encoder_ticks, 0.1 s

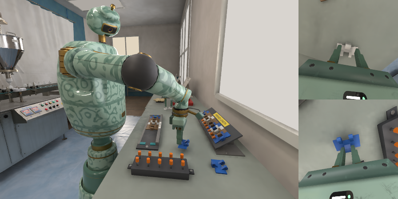R joints 90 33 -108 99 105 -82 -74, 459 -146 46, 1 1 -100, -24 -97 -1, 19. L joints 85 77 -104 93 109 -79 -38, 410 491 43, -1 0 -100, -97 -22 1, 42. Torso joints 362. Base. Camera 403 -741 365, -13 97 -21, 99 13 -2
3073,2422,819,3175,3240,1114,1208,19,3021,2924,867,3104,3285,1151,1617,42,362,0,0,2048

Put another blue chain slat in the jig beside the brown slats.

3073,2396,816,3244,3222,1094,1024,11,3019,2923,866,3102,3284,1154,1616,42,363,0,0,2048
